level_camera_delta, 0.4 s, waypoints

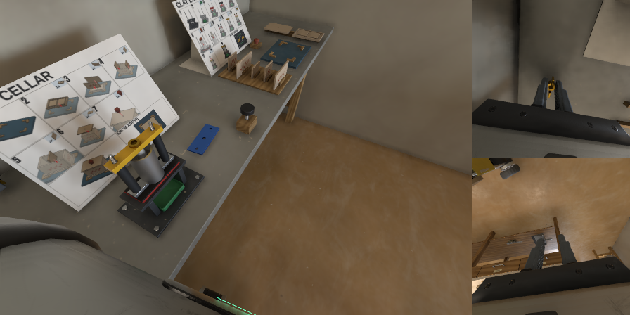R 376 228 64, 30 94 -17, 48 0 88, 29. L -653 480 280, 0 100 0, 86 0 -51, 15. Base. Head 20 52. Camera 511, 0 79 62, 100 0 0

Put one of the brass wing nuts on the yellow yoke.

R500500499500500500500 L500337500500500500486 B500500500 E499500
